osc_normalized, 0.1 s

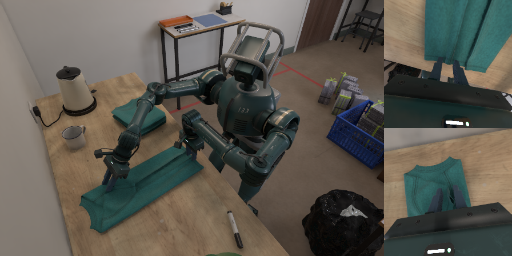R 718 -92 935, 59 -3 -81, -6 -100 0, 26. L 367 2 928, 0 -1 -100, -5 -100 1, 26. Base. Camera 855 567 1767, -49 -56 -67, -75 66 0

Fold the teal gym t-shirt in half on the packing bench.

[0.014, 0.063, -0.002, -0.004, -0.003, 0.016, 0.53, 0.011, 0.038, 0.003, 0.000, 0.000, 0.011, 0.53, -0.009, -0.019, -0.017]
